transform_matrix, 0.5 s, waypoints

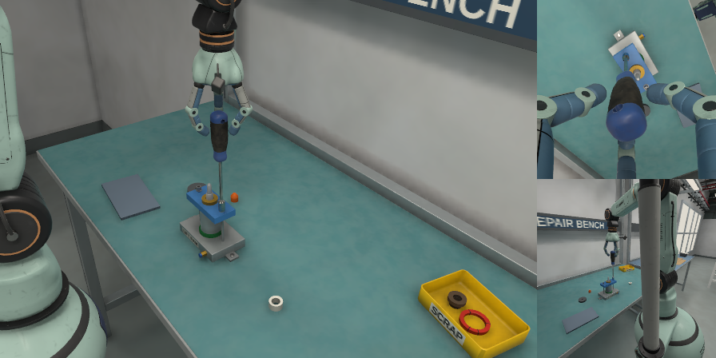R 359 -50 1175, -1 0 -100, -40 91 0, 43, tips 0 -30 147, 26 15 147, -25 14 146. Base. Camera -123 -710 1591, 57 61 -55, 74 -67 3
matrix: -0.915 -0.404 -0.008 0.359 -0.404 0.915 0.000 -0.050 0.008 0.004 -1.000 1.175; gripper: 0.043; thumb: 0.000 -0.030 0.147; index: 0.026 0.015 0.147; middle: -0.025 0.014 0.146
base: 0.000 0.000 0.000

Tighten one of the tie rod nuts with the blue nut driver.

matrix: -0.916 -0.401 -0.008 0.359 -0.401 0.916 0.000 -0.049 0.007 0.003 -1.000 1.175; gripper: 0.028; thumb: 0.000 -0.023 0.146; index: 0.019 0.011 0.146; middle: -0.020 0.011 0.146
